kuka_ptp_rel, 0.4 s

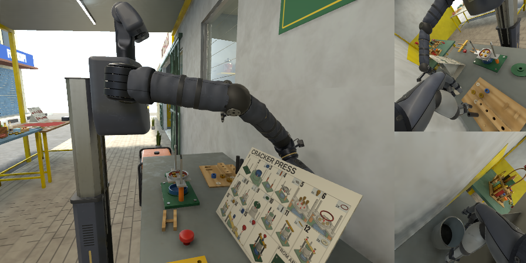R joints 84 16 -123 50 -108 73 -62, 680 -275 111, 0 0 -100, 30 -95 0, 72, tips 15 -12 123, 15 105 124, 6 44 75, -10 40 66, -22 40 59. L joints 94 49 -91 74 129 -89 -84, 541 251 332, 0 0 -100, 35 94 0, 16, tips 15 -25 124, 15 -69 125, 6 -44 74, -10 -40 66, -21 -39 59. Torso joints 850. Base. Camera 162 -871 466, 20 97 -17, 98 -20 1

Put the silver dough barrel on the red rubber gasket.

R: PTP_REL {A1 -0.56, A2 -0.37, A3 -0.03, A4 -0.83, A5 -0.04, A6 -0.34, A7 -0.13}
L: PTP_REL {A1 -0.01, A2 0.01, A3 0.00, A4 -0.05, A5 0.01, A6 -0.03, A7 -0.05}
L: GRIP(15.8)
